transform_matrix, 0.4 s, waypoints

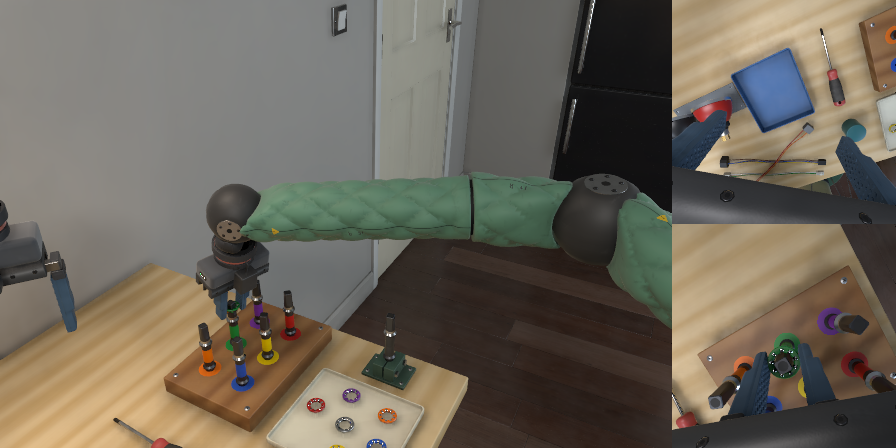R 954 171 916, 24 9 -97, 34 -94 0, 29. L 751 447 1108, 0 0 -100, 0 -100 0, 110. Camera 151 299 1518, 81 -33 -49, -39 -92 -2
right matrix: 0.908 0.342 0.241 0.954 0.331 -0.940 0.087 0.171 0.256 0.001 -0.967 0.916; gripper: 0.029
left matrix: 1.000 0.002 -0.002 0.751 0.002 -1.000 -0.001 0.447 -0.002 0.001 -1.000 1.108; gripper: 0.110

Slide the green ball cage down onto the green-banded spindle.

right matrix: 0.908 0.342 0.243 0.954 0.330 -0.940 0.088 0.170 0.258 0.000 -0.966 0.895; gripper: 0.021
left matrix: 1.000 0.002 -0.001 0.751 0.002 -1.000 0.000 0.447 -0.001 0.000 -1.000 1.108
